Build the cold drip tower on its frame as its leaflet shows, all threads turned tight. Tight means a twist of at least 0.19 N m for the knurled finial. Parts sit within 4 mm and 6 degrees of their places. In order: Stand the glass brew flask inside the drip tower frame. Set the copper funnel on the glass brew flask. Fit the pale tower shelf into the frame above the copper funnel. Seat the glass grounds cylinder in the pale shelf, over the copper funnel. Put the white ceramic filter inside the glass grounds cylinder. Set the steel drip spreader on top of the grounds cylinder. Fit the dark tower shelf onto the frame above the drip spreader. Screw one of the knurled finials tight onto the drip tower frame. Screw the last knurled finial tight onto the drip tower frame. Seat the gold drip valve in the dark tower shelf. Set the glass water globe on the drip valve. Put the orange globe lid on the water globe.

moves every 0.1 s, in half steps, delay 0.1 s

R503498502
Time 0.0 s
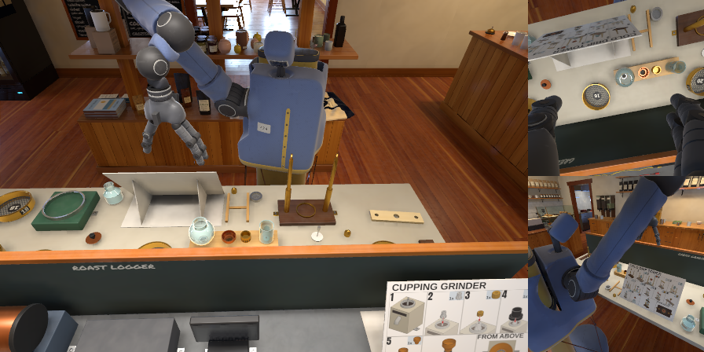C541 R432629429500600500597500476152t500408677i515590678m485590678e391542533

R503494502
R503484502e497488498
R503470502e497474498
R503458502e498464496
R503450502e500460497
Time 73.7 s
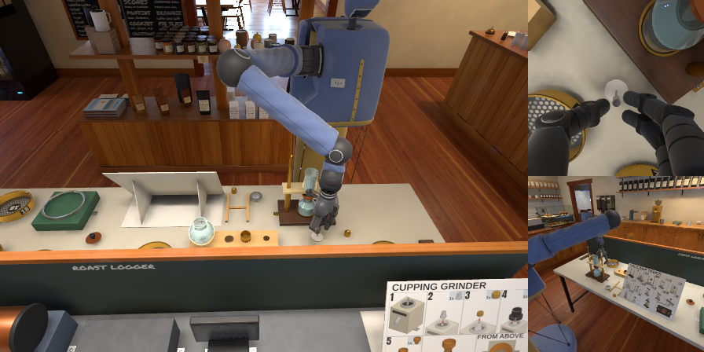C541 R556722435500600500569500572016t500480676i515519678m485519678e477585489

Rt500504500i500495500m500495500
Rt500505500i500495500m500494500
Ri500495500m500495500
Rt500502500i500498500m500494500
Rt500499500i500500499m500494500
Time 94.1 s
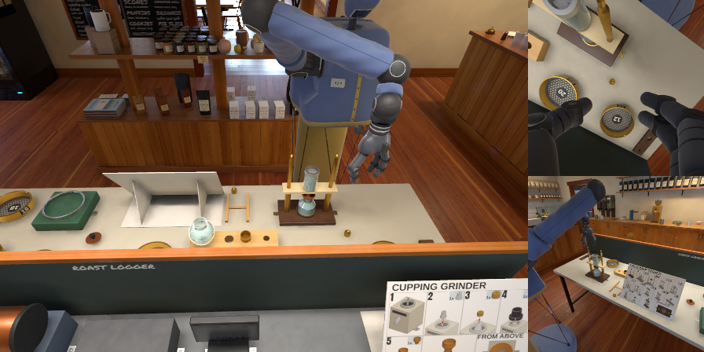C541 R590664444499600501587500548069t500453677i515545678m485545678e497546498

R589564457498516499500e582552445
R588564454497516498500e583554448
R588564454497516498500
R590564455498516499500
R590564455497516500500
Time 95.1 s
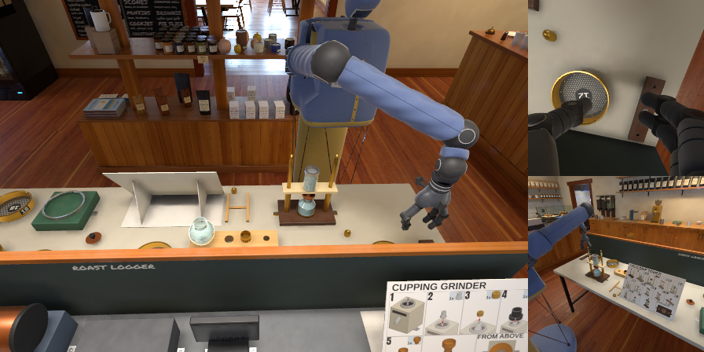C541 R639700418499600502598500519069t500453677i515545678m485545678e550575476

R587564456496516499500e608574495
R583560458496514499500e607570504
R572552463496512499500
R557540471498508499500
R540528481498504499500
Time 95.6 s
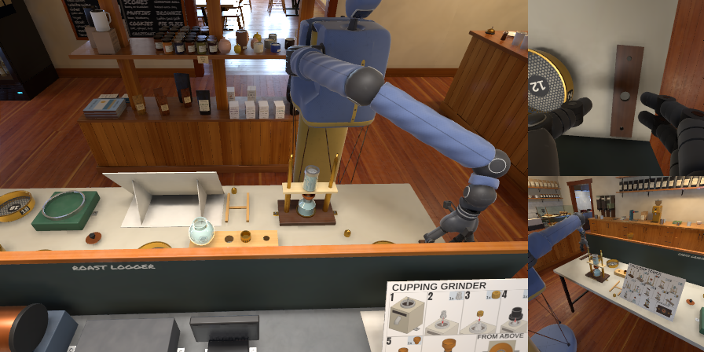C541 R661716406499600501600500505069t500453677i515545678m485545678e579594475

R519514491
hold
hold
hold
hold
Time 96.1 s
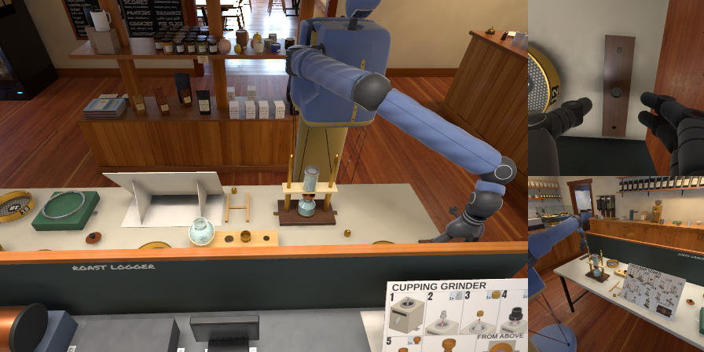C541 R665718404500600500600500504069t500453677i515545678m485545678e587599477

hold
hold
R500500503
hold
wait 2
R500520503
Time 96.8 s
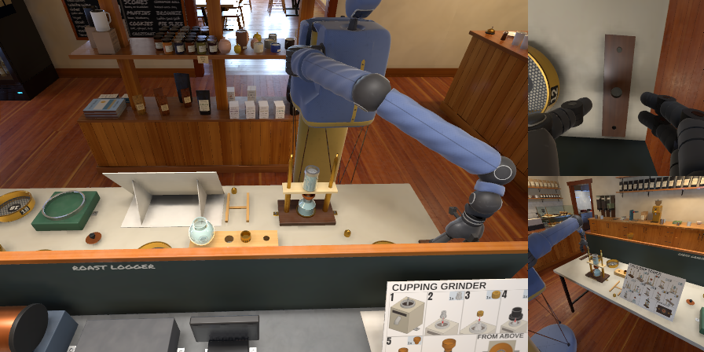C541 R665719404500600500600500504069t500453677i515545678m485545678e587599477

R501544506
R502556504
R500552500
R499546502
R499536504
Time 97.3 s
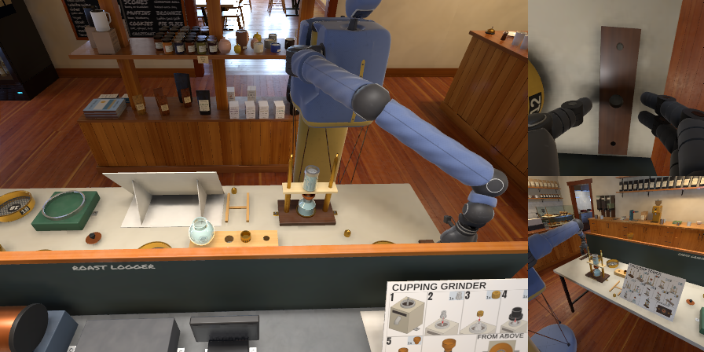C541 R665732404500600501600500504069t500453677i515545678m485545678e588608476

R499520504
hold
Ri500501500
R499502502499500502500
hold
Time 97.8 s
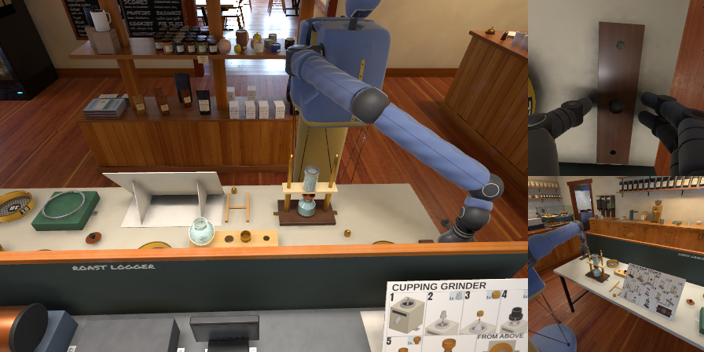C541 R665735405500600500600500504069t500453676i515545678m485545678e588611476

Rt500504500i500496500m500496500
Rt500505500i500495500m500495500
hold
Rt500505500i500495500m500495500
Rt500505500i500495500m500495500
Rt500505500
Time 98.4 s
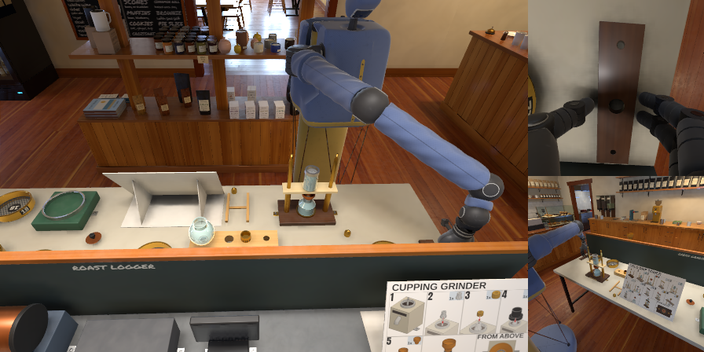C541 R665735404500600500600500504062t500457677i515542678m485542678e588611476

Rt500505500i500495500m500495500
Rt500505500i500495500m500495500
Rt500505500
Rt500505500i500495500m500495500
Rt500501500i500500501m500500501
Rt500506498i500496499m500496499
Rt500513497i500492498m500492498
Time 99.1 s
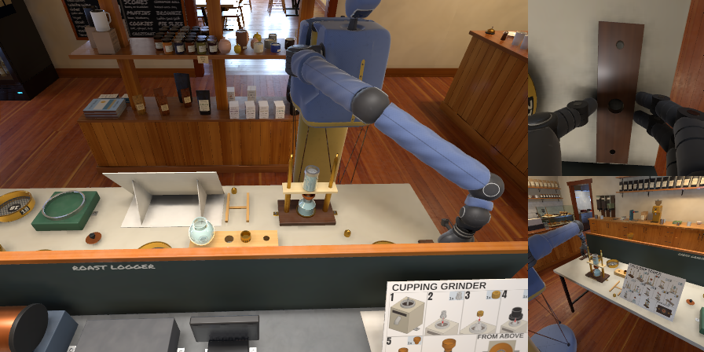C541 R665735404500600500600500504054t500461677i515537678m485537678e589611476

Rt500517495i500488497m500488497
R500498503t500516496
R500470503i500488498m500488498
R497436505500498500500e498458503
R486406510500494500500
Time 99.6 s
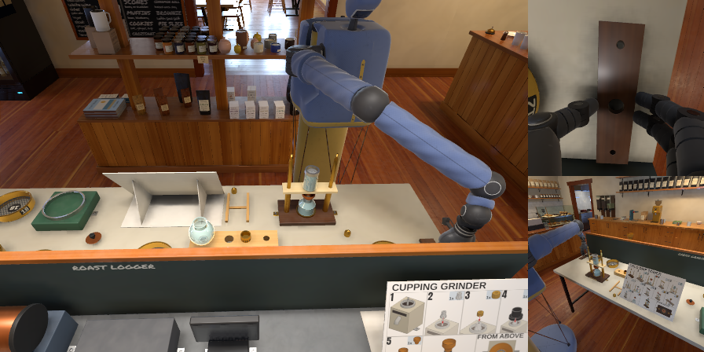C541 R665731404500600500600500504051t500463676i515536677m485536677e588609476

R472390515500490500500
R454392524500482500500
R437402531502476501500
R422416538502470501500e414418504
R411430543502466501500e405422507
